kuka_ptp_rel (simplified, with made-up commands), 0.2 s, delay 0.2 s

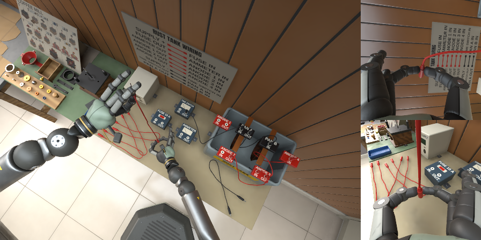R joints 43 -5 -76 54 -8 -8 130, 601 291 863, 45 77 -45, 87 -49 3, 6, tips 0 -14 128, 23 87 141, 0 9 129, -23 85 142. L joints 53 87 -34 124 -25 -14 100, 633 324 1379, 94 -34 -10, -10 4 -99, 6, tips 0 15 128, 23 -78 145, 0 -9 131, -23 -78 145. Torso joints 820. Base. Camera 491 81 1969, 23 14 -96, 50 -87 -1

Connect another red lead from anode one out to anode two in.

R: PTP_REL {A1 -1.23, A2 2.94, A3 -0.67, A4 9.17, A5 0.60, A6 -6.01, A7 0.65}
R: GRIP(0.0)
R: SET_index({index_x 0.0, index_y -3.5, index_z 1.2})
L: PTP_REL {A1 -0.19, A2 0.07, A3 -0.13, A4 -0.04, A5 0.32, A6 0.02, A7 -0.14}
L: GRIP(0.0)
SET_torso({t1 1.1})
